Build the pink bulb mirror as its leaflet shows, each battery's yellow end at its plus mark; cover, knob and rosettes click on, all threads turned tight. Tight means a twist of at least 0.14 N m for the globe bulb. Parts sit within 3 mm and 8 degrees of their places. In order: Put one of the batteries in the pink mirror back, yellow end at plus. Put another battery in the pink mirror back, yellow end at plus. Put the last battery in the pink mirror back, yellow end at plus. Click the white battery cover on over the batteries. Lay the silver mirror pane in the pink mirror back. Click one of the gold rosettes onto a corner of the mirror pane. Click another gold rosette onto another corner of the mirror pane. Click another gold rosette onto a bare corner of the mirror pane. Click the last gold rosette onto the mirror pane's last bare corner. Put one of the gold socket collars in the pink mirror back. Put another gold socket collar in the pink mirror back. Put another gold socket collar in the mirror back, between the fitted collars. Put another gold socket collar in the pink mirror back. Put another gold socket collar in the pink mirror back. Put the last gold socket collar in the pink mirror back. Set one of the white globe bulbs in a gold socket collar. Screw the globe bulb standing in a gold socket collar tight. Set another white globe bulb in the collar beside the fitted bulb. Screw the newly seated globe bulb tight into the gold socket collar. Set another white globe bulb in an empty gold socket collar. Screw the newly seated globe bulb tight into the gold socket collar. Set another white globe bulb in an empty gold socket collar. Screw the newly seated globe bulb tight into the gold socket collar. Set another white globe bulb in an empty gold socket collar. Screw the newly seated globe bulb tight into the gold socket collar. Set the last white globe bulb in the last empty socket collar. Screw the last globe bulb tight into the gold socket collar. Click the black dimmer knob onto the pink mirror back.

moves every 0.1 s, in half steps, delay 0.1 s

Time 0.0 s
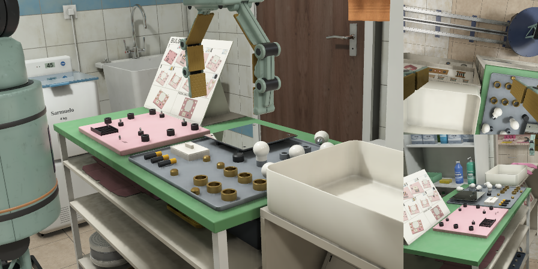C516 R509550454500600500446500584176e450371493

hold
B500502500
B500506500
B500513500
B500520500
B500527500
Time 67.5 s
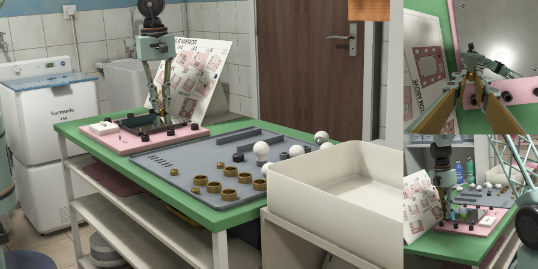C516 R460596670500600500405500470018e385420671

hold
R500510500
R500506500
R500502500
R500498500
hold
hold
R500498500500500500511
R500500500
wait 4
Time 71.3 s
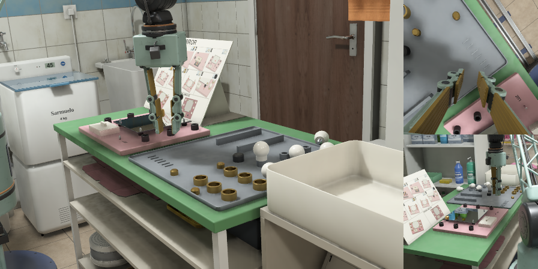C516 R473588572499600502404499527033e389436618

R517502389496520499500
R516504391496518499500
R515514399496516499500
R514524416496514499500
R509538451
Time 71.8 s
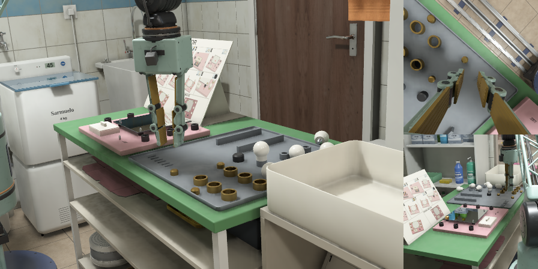C516 R476589543499600501410498543033e392448601

R503544483
R502534502495500497500
R503516504
R500504502
hold
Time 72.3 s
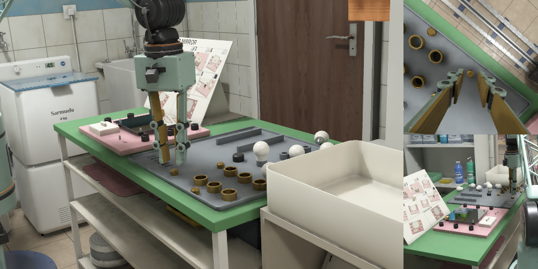C516 R477597537500600500411500546033e394454597

R500500500500500500500
hold
hold
R502512502
R502522500
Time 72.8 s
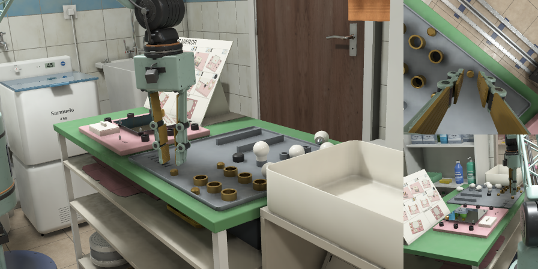C516 R477597537500600500411500546033e395454597

R500532500
R500530500
R500522500
R500512500
hold
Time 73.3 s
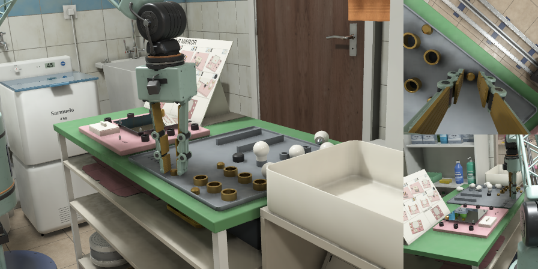C516 R477604537500600500411500546033e396457596

hold
R500500500
R500500500500500500475
hold
hold
hold
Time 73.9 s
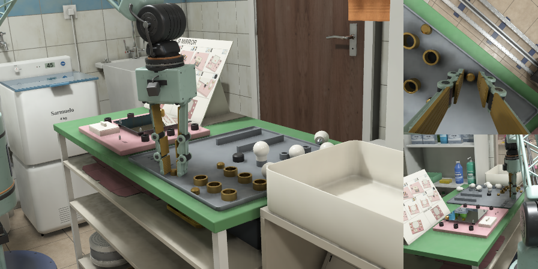C516 R477604537500600500411500546026e396457596

hold
hold
hold
hold
R500480500
R500458500
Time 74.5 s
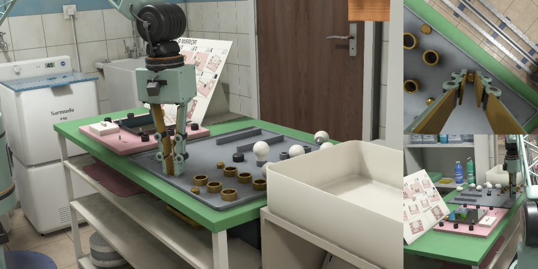C516 R477604537500600500411500546018e396456596

R497432507
R493426518500498500500
R477440549500494502500
R463464581500488502500
R454488601500486502500
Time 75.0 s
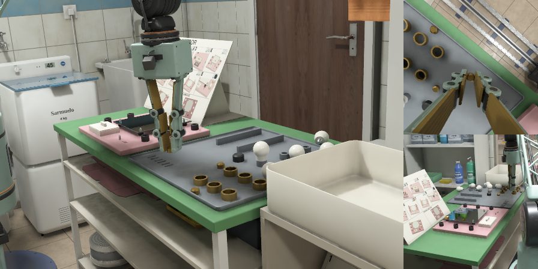C516 R475589542501600500410501544018e391447601

R452494607502486502500
R452500607503486504500
R452500607505486503500
R452500607505486503500
R451500605505486503500
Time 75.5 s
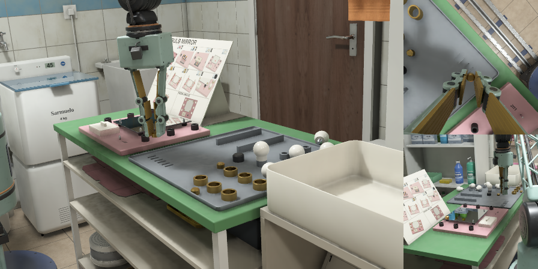C516 R463588569502600498405502532018e382430618

R451500605503486504500
R451500605503486504500
R452500607505486503500
R452500607505486505500
R452500607505486503500
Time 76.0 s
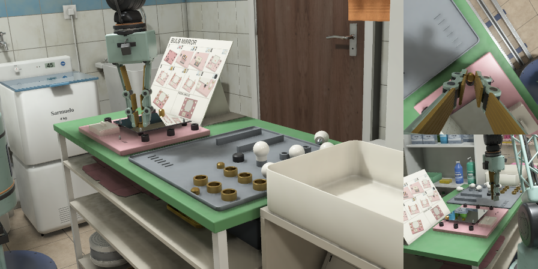C516 R451587597502600498402502520018e374419634

R451500605505486503500
R451500605505486503500
R452500607505484503500
R452500607503484504500
R453500605505486503500
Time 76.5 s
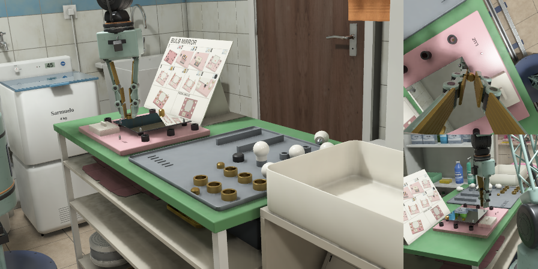C516 R438587625501600498400501507018e367411649

R456502600505488503500
R458506590505488503500
R473520562504492501500
R488534531504496501500
R496532511
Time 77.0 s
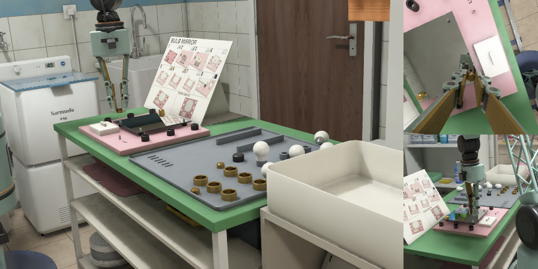C516 R427590649501600498400501496018e363407661

R500516502
hold
hold
hold
R500502500
R500504500
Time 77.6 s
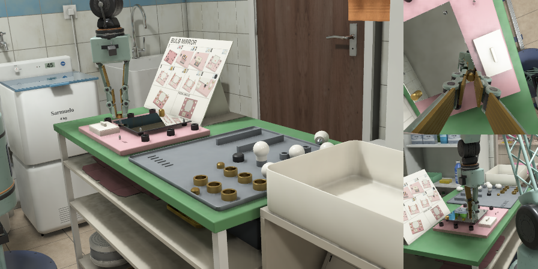C516 R427593650500600500400500496018e365409660

R502508500
R502510500
R500510500
R500510500
R500510500
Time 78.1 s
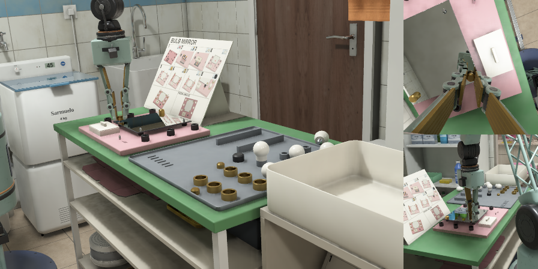C516 R427595650500600500400500496018e367410660

R500510500
R500512500
R500514500
R500516500
hold
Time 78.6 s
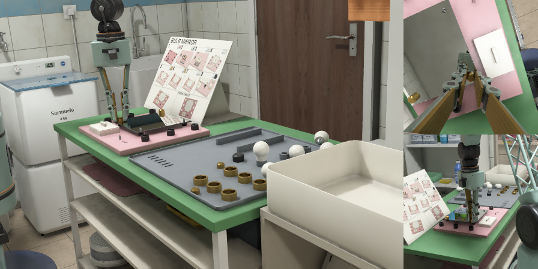C516 R427596650500600500400500496018e368410660

R500510500
R500504500
R500500500
R500498500
R500496500
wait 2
R500498500500500500512
R500500500
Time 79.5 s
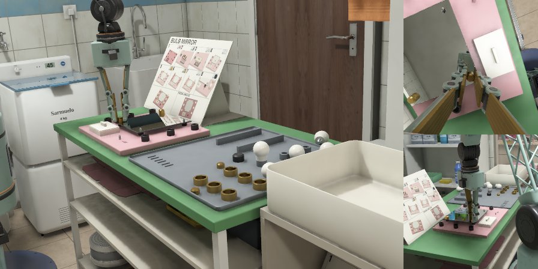C516 R427596650500600500400500496018e368410660

hold
hold
hold
hold
R500482500
R502464498500500500504
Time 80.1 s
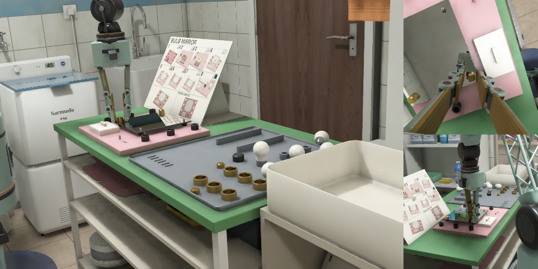C516 R427596650500600500400500496030e368410660

R516456479
R534466457500502500500
R552480433500506502500
R562492419500506502500
R568502409500506500500
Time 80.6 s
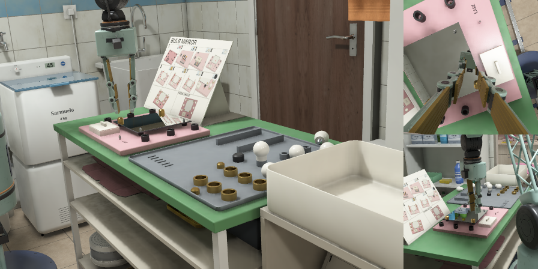C516 R435587640500600500400500498034e364408657

R568504409498506498500
R566502410498506498500
R568502409498508498500
R568502409
R568502411495506497500
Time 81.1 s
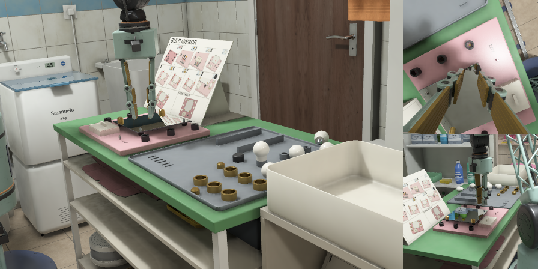C516 R454587614499600502400499504034e377419641

R568502411495508497500
R568502409495508497500
R568504409497506496500
R568504409497506496500
R566502410495506497500
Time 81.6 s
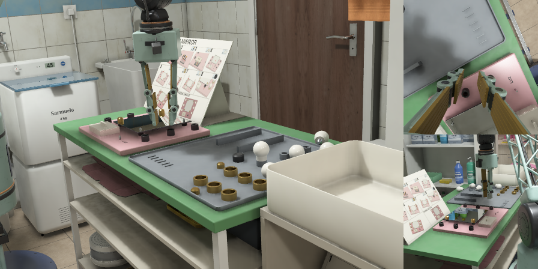C516 R472587590499600502401499510034e388431628

R568502411495506497500
R568502411495506497500
R568504409497506496500
R568504409497506496500
R568504411497506496500
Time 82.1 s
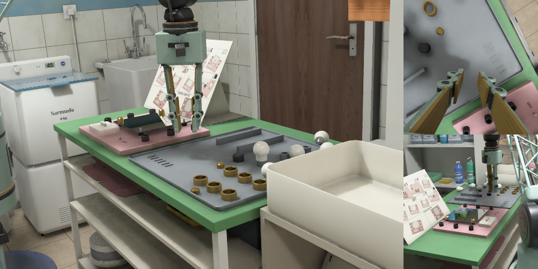C516 R487587569498600502401498515034e396443617

R568504411495506497500
R568506411495508497500
R562516421
R550530433497504494500
R531544459
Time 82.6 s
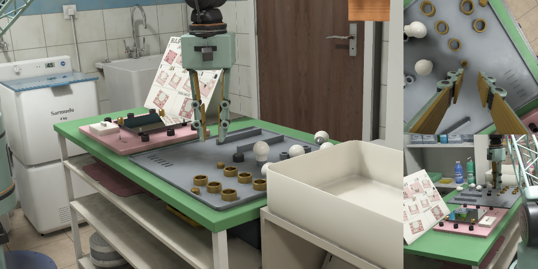C516 R503589548498600501402498520034e408464604

R513548485497502496500
R504534501
R500516502
R500506500
hold
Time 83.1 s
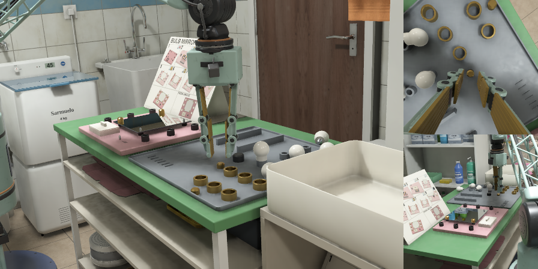C516 R506597544499600500402499521034e411472601

hold
hold
R500510500
R500520500
R500530500
R500530500
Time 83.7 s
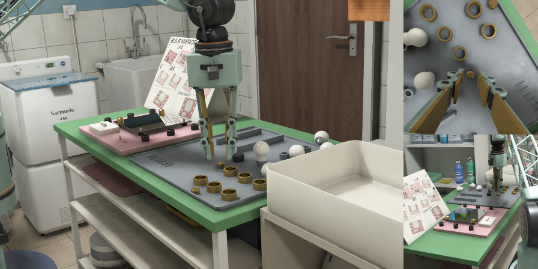C516 R506600544500600500402500521034e412474600

R500522500
R500512500
hold
hold
hold
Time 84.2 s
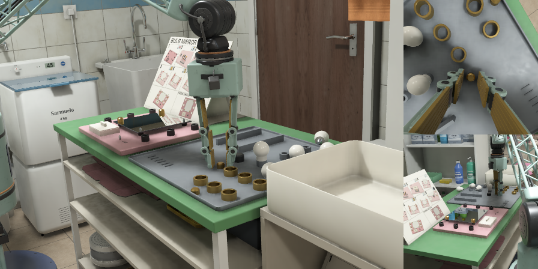C516 R506604544500600500402500521034e412475600

R500500500500500500475
hold
hold
hold
hold
hold
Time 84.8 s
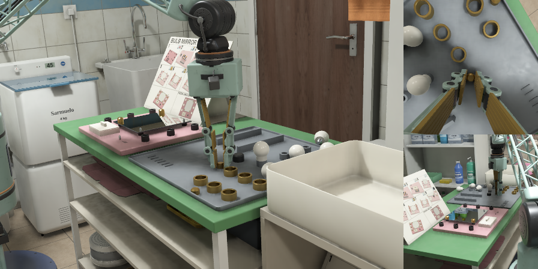C516 R506604544500600500402500521019e412475600

hold
hold
R500482502
R498460502
R498436509
R494430520500498500500
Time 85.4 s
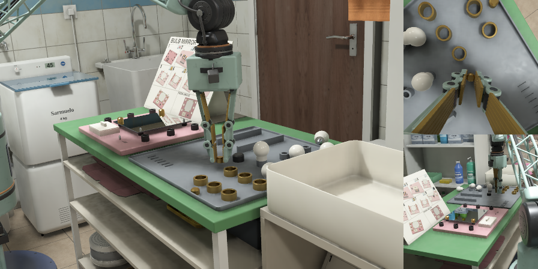C516 R506598544500600500402500521018e411473600

R484446554500496500500
R476470586500494502500
R471490603500492502500
R470496608500490502500
R468498608502490502500
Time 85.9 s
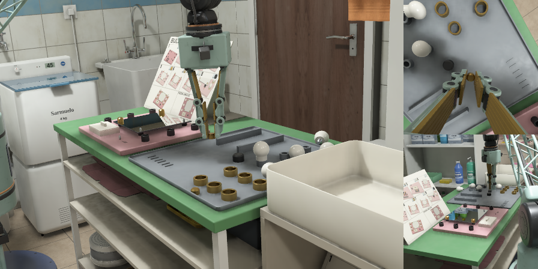C516 R501589563501600499401501516018e406456612

R470498608503492504500
R468500606503492504500
R470500606503492504500
R470500608503490504500
R470500608505490503500
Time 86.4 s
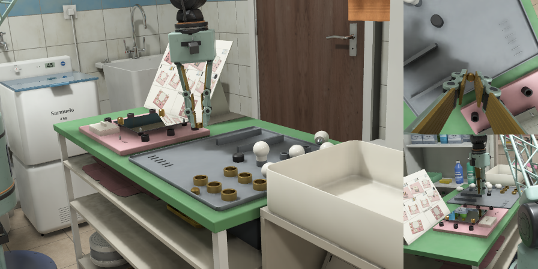C516 R492589594501600498400501508018e399440631

R470498608504492501500
R470498606504492501500
R468500608503492504500
R470500606503492504500
R471500601502492502500
